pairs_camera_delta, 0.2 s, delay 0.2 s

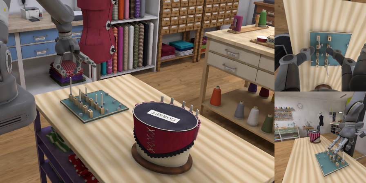R -332 -97 1537, 2 89 46, 80 -29 53, 33, tips 0 -29 176, 30 123 158, 0 27 178, -30 124 157. Base. Camera 1520, 4 -91 -42

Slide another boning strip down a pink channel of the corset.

position x=+0 y=+5 z=+2 rotation rx=+0.1 ry=+0.0 rz=+0.1 grip=-8 thumb thumb_x=+0 thumb_y=+4 thumb_z=+0 index index_x=+0 index_y=+2 index_z=-1 middle middle_x=+0 middle_y=-4 middle_z=+0 ring ring_x=+0 ring_y=-1 ring_z=+0 | base forward=+0 left=+0 turn_left=+0.0
